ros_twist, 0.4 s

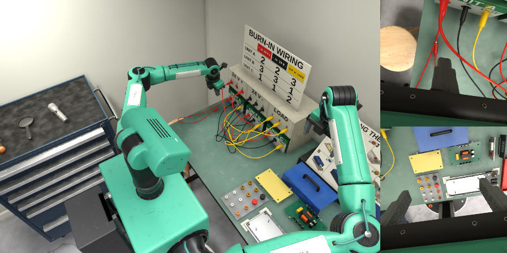R 645 -95 1215, 0 0 -100, 0 -100 0, 110. L 662 563 951, 20 2 -98, 7 -100 -1, 0. Base. Camera 1 -417 2004, 29 60 -75, 86 -50 -7

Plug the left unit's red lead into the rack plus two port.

right_twist: {linear: {x: -0.001, y: 0.001, z: 0.001}, angular: {x: 0.00, y: 0.00, z: 0.00}}
right_gripper: {position: 0.110}
left_twist: {linear: {x: -0.004, y: -0.002, z: -0.219}, angular: {x: 0.03, y: -0.47, z: 0.25}}
left_gripper: {position: 0.000}
cmd_vel: {linear: {x: 0.000, y: 0.000}, angular: {z: 0.000}}
